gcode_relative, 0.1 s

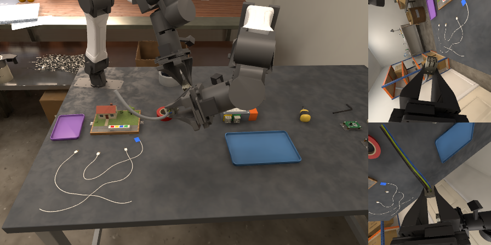R 313 89 1000, 43 35 -83, 8 90 42, 20. L 485 66 1034, 8 -90 -43, 37 43 -82, 20. Camera 919 124 1395, -74 -5 -67, -9 100 3

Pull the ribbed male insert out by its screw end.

T1 G91 G1 X-1.4 Y0.5 Z0.0 A0.2 B0.4 C0.3 S10.0
T2 G91 G1 X0.0 Y0.0 Z0.0 A0.0 B-0.2 C-0.2 S10.0
